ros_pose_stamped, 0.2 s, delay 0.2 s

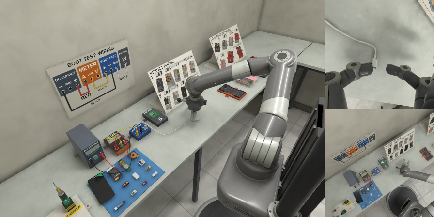R 457 -315 868, 8 -27 -96, 28 -92 28, 25, tips 0 -25 157, 30 117 164, 0 23 160, -30 117 164. Base. Camera 84 592 1721, 43 -64 -63, -85 -52 -6
pose: {position: {x: 0.4572, y: -0.3146, z: 0.8677}, orientation: {x: 0.979, y: 0.145, z: 0.022, w: 0.140}}
gripper: {position: 0.0250}
thumb: {thumb_x: 0.0000, thumb_y: -0.0253, thumb_z: 0.1574}
index: {index_x: 0.0303, index_y: 0.1165, index_z: 0.1636}
middle: {middle_x: 0.0000, middle_y: 0.0230, middle_z: 0.1598}
ring: {ring_x: -0.0303, ring_y: 0.1171, ring_z: 0.1637}
base: {forward: 0.0000, left: 0.0000, turn_left: 0.000}

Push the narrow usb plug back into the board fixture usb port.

pose: {position: {x: 0.4584, y: -0.3161, z: 0.8486}, orientation: {x: 0.985, y: 0.143, z: 0.016, w: 0.096}}
gripper: {position: 0.0240}
thumb: {thumb_x: 0.0000, thumb_y: -0.0247, thumb_z: 0.1575}
index: {index_x: 0.0303, index_y: 0.1246, index_z: 0.1570}
middle: {middle_x: 0.0000, middle_y: 0.0230, middle_z: 0.1597}
ring: {ring_x: -0.0303, ring_y: 0.1230, ring_z: 0.1579}
base: {forward: 0.0002, left: 0.0000, turn_left: 0.000}
